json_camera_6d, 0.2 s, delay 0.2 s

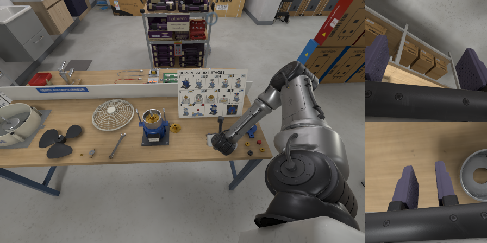R 159 81 824, -8 -7 99, 99 -8 7, 26. L -462 172 140, 0 59 81, 88 -38 28, 94. Base. Head -62 52. Camera 805, 0 -61 -79
{"right": {"position": [0.159, 0.081, 0.824], "rotation": [-0.072, -0.994, -0.080, 0.994, -0.077, 0.071], "gripper": 0.026}, "left": {"position": [-0.462, 0.172, 0.140], "rotation": [-0.476, -0.710, 0.518, 0.879, -0.384, 0.282], "gripper": 0.094}, "base": [0.000, 0.000, 0.000], "head": [-1.086, 0.912]}

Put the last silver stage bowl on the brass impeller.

{"right": {"position": [0.217, 0.097, 0.848], "rotation": [-0.084, -0.994, -0.072, 0.994, -0.089, 0.070], "gripper": 0.026}, "left": {"position": [-0.462, 0.172, 0.140], "rotation": [-0.476, -0.710, 0.519, 0.879, -0.384, 0.283], "gripper": 0.094}, "base": [0.000, 0.000, 0.000], "head": [-1.086, 0.912]}
